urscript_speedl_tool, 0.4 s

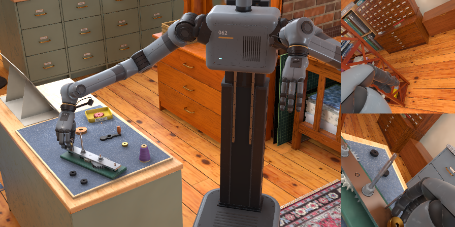R -458 1023 1757, 0 100 0, -23 0 -97, 27, tips 16 25 124, 26 69 124, 6 68 124, -13 40 66. L 351 658 1372, 1 100 0, 28 0 96, 96, tips 17 13 122, 29 -106 123, 6 -107 125, -18 -107 121. Base. Camera 1094, -1 45 89, 100 3 0

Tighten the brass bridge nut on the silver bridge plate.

speedl(in_tool([0.000, 0.000, 0.000, 0.00, 0.00, 0.00]), a=5) # right
rq_move(242) # right
set_thumb([0.002, 0.030, -0.007]) # right
set_index([-0.001, -0.012, -0.002]) # right
set_middle([0.000, -0.014, -0.004]) # right
set_ring([0.000, 0.000, -0.006]) # right
speedl(in_tool([0.000, 0.000, 0.000, 0.00, 0.00, 0.00]), a=5) # left
rq_move(0) # left
set_thumb([0.000, 0.000, 0.000]) # left
set_index([0.000, 0.000, 0.000]) # left
set_middle([0.000, 0.000, 0.000]) # left
set_ring([0.000, 0.000, 0.000]) # left
set_base([0.000, 0.000, 0.000])
